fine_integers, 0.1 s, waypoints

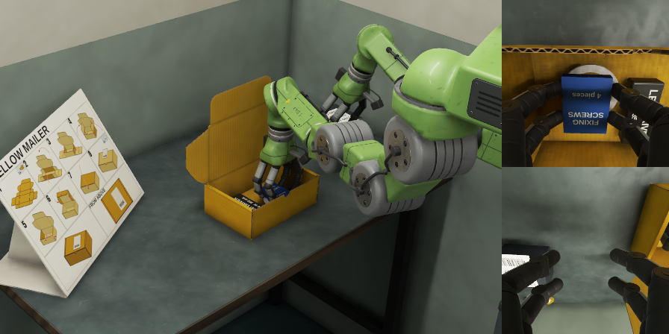R 612 -236 962, 34 1 -94, -2 100 0, 54, tips 19 -35 147, 18 35 147, -18 35 147, -18 -35 146. L 614 -34 839, 0 0 -100, -2 100 0, 49, tips 18 33 146, 18 -32 146, -18 -32 146, -18 33 146. Base. Camera -513 1202 1876, 61 -61 -50, -70 -72 3
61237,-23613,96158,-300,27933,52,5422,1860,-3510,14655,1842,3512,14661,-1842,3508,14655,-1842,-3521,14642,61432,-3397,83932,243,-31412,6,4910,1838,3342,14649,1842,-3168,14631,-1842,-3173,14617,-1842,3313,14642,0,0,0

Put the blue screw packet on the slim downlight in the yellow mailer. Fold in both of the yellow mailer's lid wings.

61237,-23613,96158,-227,27944,36,5457,1860,-3526,14658,1842,3547,14665,-1842,3510,14660,-1842,-3550,14646,61463,-3356,83944,238,-31411,16,3474,1839,2442,14549,1842,-1768,14331,-1842,-1773,14317,-1842,1813,14342,-41,-21,-1
